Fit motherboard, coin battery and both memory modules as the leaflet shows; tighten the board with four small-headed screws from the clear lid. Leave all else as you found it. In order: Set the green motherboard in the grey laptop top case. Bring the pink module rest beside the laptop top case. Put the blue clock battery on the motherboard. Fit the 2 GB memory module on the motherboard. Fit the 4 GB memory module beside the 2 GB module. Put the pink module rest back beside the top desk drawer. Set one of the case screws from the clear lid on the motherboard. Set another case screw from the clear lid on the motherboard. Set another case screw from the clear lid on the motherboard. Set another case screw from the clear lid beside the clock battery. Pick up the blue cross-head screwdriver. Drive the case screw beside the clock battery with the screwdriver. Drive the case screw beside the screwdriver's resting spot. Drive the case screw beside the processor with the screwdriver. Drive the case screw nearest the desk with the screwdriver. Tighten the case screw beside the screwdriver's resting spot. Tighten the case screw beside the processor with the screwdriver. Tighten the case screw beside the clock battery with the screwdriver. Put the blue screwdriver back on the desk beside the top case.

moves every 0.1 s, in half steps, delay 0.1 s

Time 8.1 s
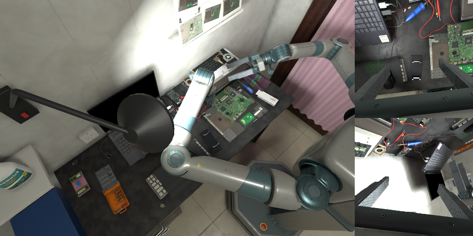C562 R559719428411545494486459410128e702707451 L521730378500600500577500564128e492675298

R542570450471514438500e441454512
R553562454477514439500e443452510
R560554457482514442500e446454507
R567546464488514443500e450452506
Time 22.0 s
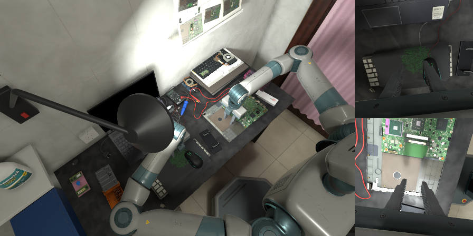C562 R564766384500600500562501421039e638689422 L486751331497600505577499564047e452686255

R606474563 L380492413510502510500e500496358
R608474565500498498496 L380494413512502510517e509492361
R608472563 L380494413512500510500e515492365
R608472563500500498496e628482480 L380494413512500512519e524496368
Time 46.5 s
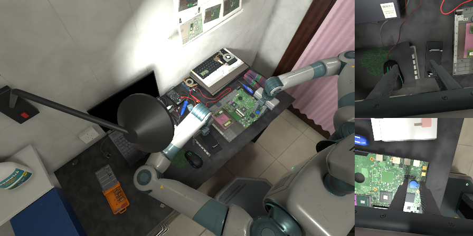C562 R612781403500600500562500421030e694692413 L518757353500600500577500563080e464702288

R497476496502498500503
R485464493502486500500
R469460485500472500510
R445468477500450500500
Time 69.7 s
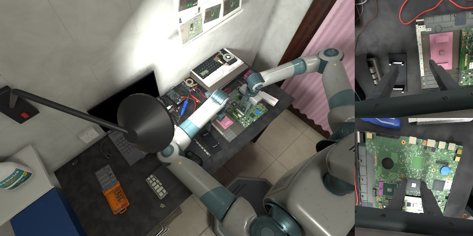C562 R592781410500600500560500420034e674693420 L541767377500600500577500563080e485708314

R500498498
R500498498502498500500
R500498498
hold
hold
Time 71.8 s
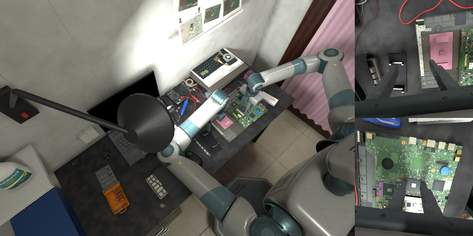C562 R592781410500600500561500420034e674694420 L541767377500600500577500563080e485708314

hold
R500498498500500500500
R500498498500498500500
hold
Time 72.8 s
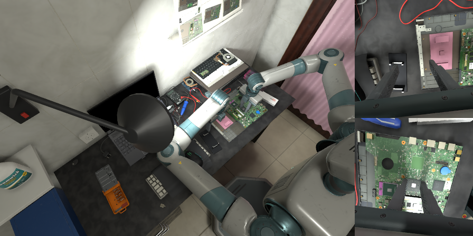C562 R592781410500600500560500420034e674694420 L541767377500600500577500563080e485708314

R499498496500498500500
hold
R500498498
hold
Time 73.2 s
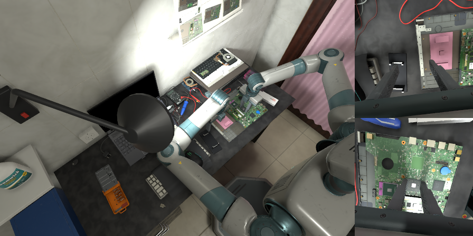C562 R592781410500600500561500420034e674694420 L541767377500600500577500563080e485708314

hold
R500498498502500500510
R500498498502500500506
hold
hold
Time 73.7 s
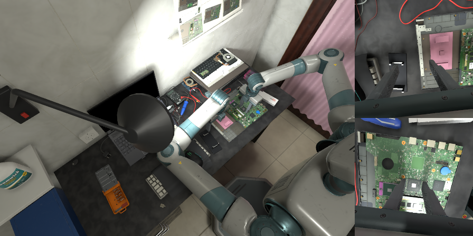C562 R592782410500600500561500420040e674694420 L541767377500600500577500563080e485708314

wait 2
R500490498
R502480498
R507466503
R516454509500500500493
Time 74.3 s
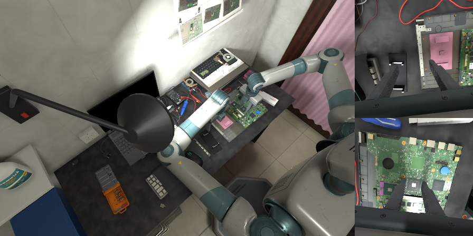C562 R592780410500600501561500421040e674693420 L541767377500600500577500563080e485708314

R535444524500498500500 L500498498502500502500
R553440538500498500494e558466486 L502498502505500503500
R567436549500498500500e572466480 L507500507512500508500
R574436554500498500494e575470475 L513502516521500517504
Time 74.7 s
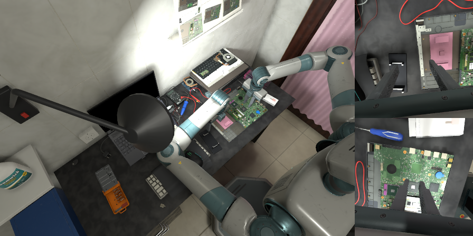C562 R597771414500600501561501421027e681689418 L541767377499600501577500563080e485708314

R577436558e575472473 L519504525533502527500
R577438558500498500493 L524502532542502533500
R577440556500498500500 L526502536547502537500e534492533
R572442551 L529500538547504537500e541498536
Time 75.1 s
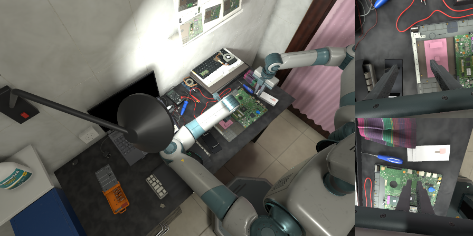C562 R611760425499600501562501422014e695683413 L544768382485597518578500563084e488708317

R556454541500498498500 L529500538547504537500e549504538
R538466530 L533502537547504535500e557514539
R519482515 L535514537540502530500e561520538
L536526534530502523500
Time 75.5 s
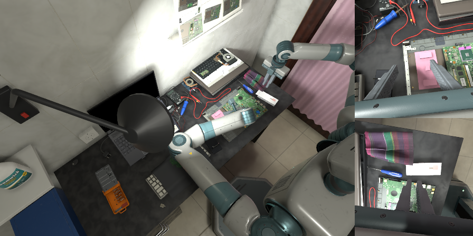C562 R622752433499600500563500423014e703681409 L549769389465582545579500561084e496708323

L531534527518500513500
L525532516509500507500
L514520508
R499496496
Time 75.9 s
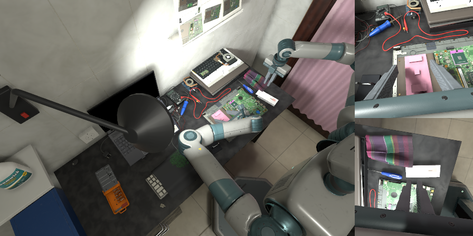C562 R623751434500600500563500423014e704681408 L555774395457571556579500561084e506713328

hold
hold
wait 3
L498498498
hold
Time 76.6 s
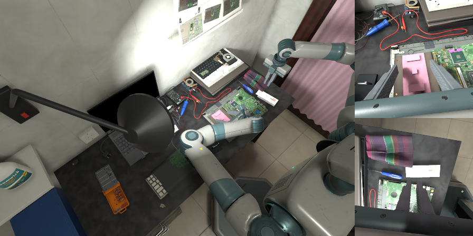C562 R623751434500600500563500423014e704681408 L556776395457571556579500561084e507714328

hold
hold
L499506496500500500495
L499514496
L499522496
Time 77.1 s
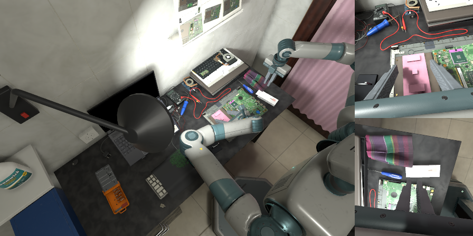C562 R623751434500600500563500423014e704681408 L556776395457571556579500561079e506714328

L499522496
L497516496
L498510498
hold
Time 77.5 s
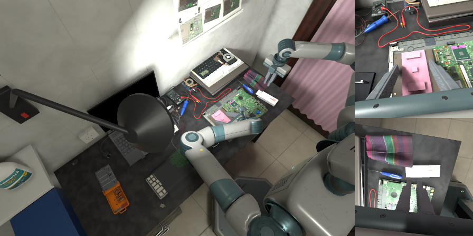C562 R623751434500600500563500423014e704681408 L555780395457571556579500561079e507717327

hold
hold
L501498496500502498493
Le498492502
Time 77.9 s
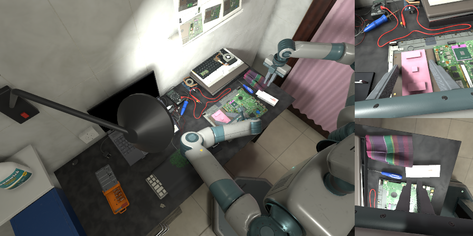C562 R623751434500600500563500423014e704681408 L555781395457571556579500561079e507717327

L499498496500500500493
hold
L500498498500500500493
hold
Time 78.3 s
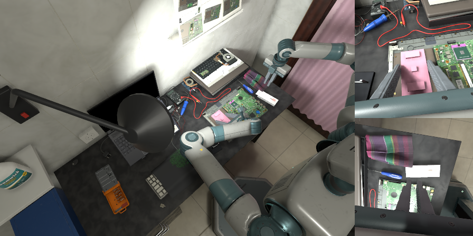C562 R623751434500600500563500423014e704681408 L555781395457571556579500561069e507716327

hold
L500498498500500500504
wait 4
L500490498500500500490
L498480498
L490466491
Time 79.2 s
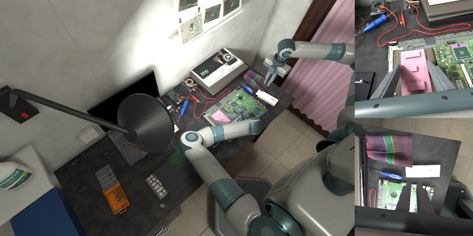C562 R623751434500600500563500423014e704681408 L555780395457571556580500561069e506716327

L478456479
L457446461
L435440442e429460464
L412438424e407454445
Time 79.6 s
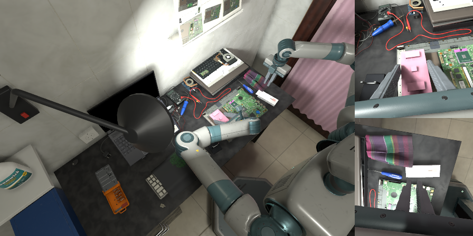C562 R623751434500600500563500423014e704681408 L550772391458571556580500560069e502712326

L397440410e394452427
L388444402e389456409
L383450400e391454397
L379458399e392456381
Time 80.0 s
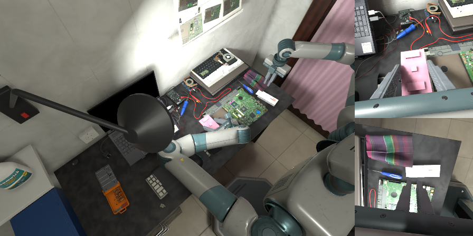C562 R623751434500600500563500423014e704681408 L532762375458571556580500560069e483704313

L377470397e397464363
L373482396e402470342
L371490396e409468325
L369494397e423466310
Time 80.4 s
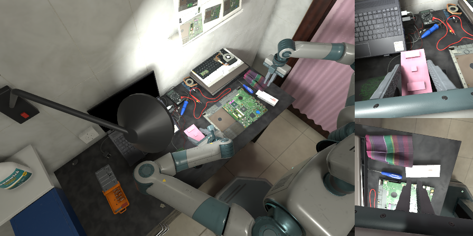C562 R623751434500600500563500423014e704681408 L510757357458571556580500560069e464697289

L371498396e436470294
L371498396e458470288
L371498396e477470281
L369498397e499474281
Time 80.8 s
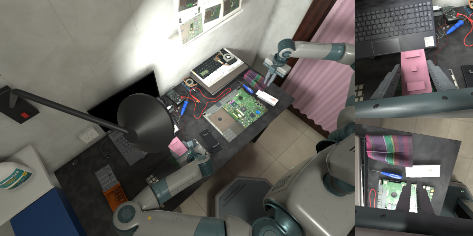C562 R623751434500600500563500423014e704681408 L486757339457571556580500560069e452691253

L369498397e518476284
L369498397e536480297
L371498398e549484313
L369498401e557488336
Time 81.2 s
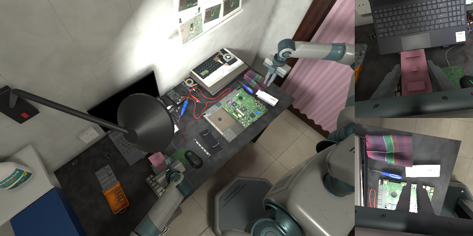C562 R623751434500600500563500423014e704681408 L462757321458571556580500560069e454687214

L368500403
L363502414
L362504426
L354508444
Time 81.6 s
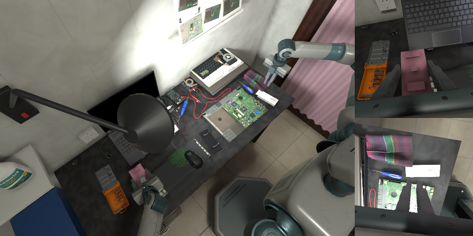C562 R623751434500600500563500423014e704681408 L438757304458571556580500560069e465685186

L351512457
L346514468
L345516472
L348518477500500502500
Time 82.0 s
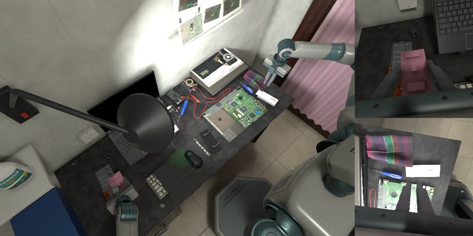C562 R623751434500600500563500423014e704681408 L411760297458571556580500560069e467685182

L351520485e464496561
L359524496e457496580
L366528509
L372534522
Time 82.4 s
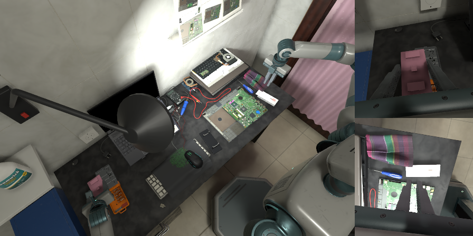C562 R622751434500600500563500423014e704680408 L384764294458571557580499560069e462685191

L380538533
L389542537
L401546537
L424548531
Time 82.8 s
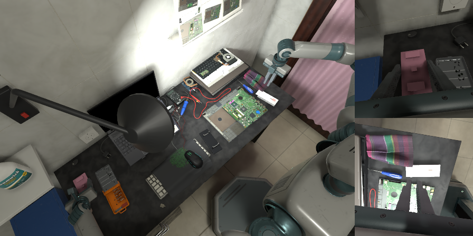C562 R622751434500600500563500423014e704681408 L362771300458571557580500560069e455691211

L448544525
L474536515
L491526510
L503514504
